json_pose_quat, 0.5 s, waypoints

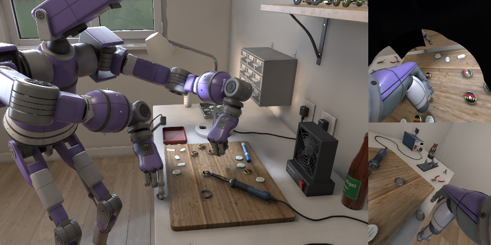R 531 3 803, 4 4 -100, 86 -51 2, 58, tips 15 -3 125, 15 98 125, 6 44 74, -10 40 66. L 599 242 832, 2 21 -98, 9 97 21, 0, tips 21 -44 81, 17 -48 125, 7 -44 75, -10 -40 66. Camera 1049 -498 1316, -58 71 -40, 78 63 -1
{"right": {"position": [0.531, 0.003, 0.803], "rotation": [0.006, -0.869, -0.493, -0.028], "gripper": 0.058, "thumb": [0.015, -0.003, 0.125], "index": [0.015, 0.098, 0.125], "middle": [0.006, 0.044, 0.074], "ring": [-0.010, 0.040, 0.066]}, "left": {"position": [0.599, 0.242, 0.832], "rotation": [0.004, 0.045, 0.993, 0.107], "gripper": 0.000, "thumb": [0.021, -0.044, 0.081], "index": [0.017, -0.048, 0.125], "middle": [0.007, -0.044, 0.075], "ring": [-0.010, -0.040, 0.066]}}

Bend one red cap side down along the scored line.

{"right": {"position": [0.521, -0.005, 0.806], "rotation": [0.009, -0.760, -0.643, -0.093], "gripper": 0.045, "thumb": [0.015, 0.006, 0.124], "index": [0.015, 0.087, 0.125], "ring": [-0.010, 0.041, 0.065]}, "left": {"position": [0.598, 0.242, 0.832], "thumb": [0.021, -0.044, 0.080]}}
